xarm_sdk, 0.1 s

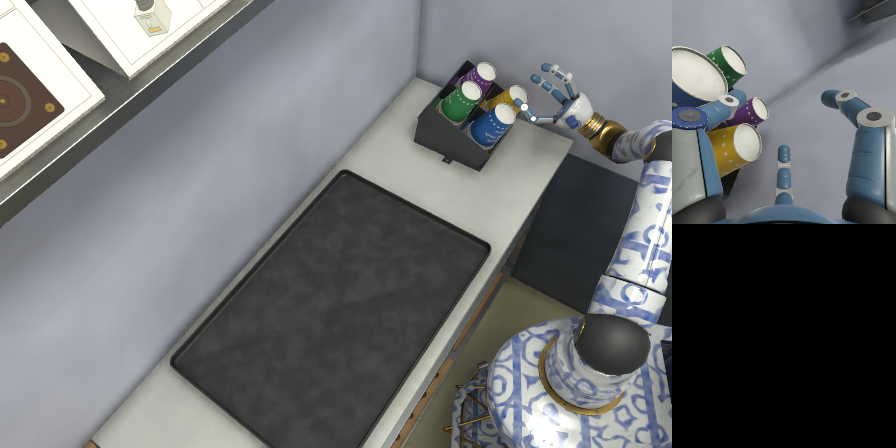R 162 -632 217, 84 -42 33, -54 -70 47, 93, tips 0 -55 146, 47 27 147, -47 27 147. Base. Camera 399 397 1111, 15 -54 -83, -98 -16 -7
arm.set_servo_cartesian([161.6, -631.7, 216.6, 54.9, -55.3, 93.3])
arm.set_gripper_position(559)
arm.move_thumb(0.0, -54.9, 146.5)
arm.move_index(47.2, 27.3, 146.5)
arm.move_middle(-47.4, 27.4, 146.7)
base.move(0.0, 0.0, 0.0)

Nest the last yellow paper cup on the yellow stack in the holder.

arm.set_servo_cartesian([141.1, -571.7, 256.2, 55.4, -54.8, 93.8])
arm.set_gripper_position(657)
arm.move_thumb(0.0, -62.2, 146.4)
arm.move_index(54.0, 31.1, 146.4)
arm.move_middle(-54.2, 31.5, 146.6)
base.move(0.1, 0.1, 0.0)
